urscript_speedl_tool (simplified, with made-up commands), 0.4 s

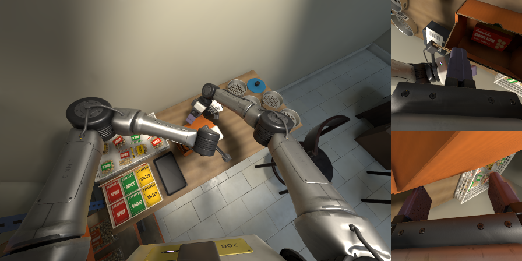R -17 675 343, -55 71 -45, -28 -66 -69, 91. L 68 568 204, 20 87 45, -83 39 -39, 0. Base. Head -5 69. Camera 796, 0 93 37, 100 0 0

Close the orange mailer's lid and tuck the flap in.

right: speedl(in_tool([0.009, 0.004, -0.001, -0.01, -0.01, -0.19]), a=5)
right: rq_move(8)
left: speedl(in_tool([0.057, 0.034, 0.080, -0.01, -0.36, 0.16]), a=5)
left: rq_move(255)
set_base([0.000, 0.000, 0.000])
set_head([0.00, 0.00])
